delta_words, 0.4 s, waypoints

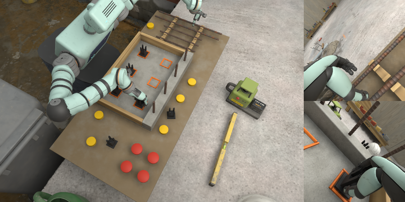R -56 978 519, -1 100 1, 88 1 -47, 22, tips 12 20 105, 18 54 105, 3 54 105. L 273 959 1074, -5 99 -9, -47 -11 -87, 52, tips 12 -7 104, 18 -72 105, 3 -71 106. Base. Camera 1217, 0 88 47, 100 0 0

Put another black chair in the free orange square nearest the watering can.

R down 3 close 13t500499500i500501500m500501500 L right 0 open 1t500500500i500500500m500500500 B500500500
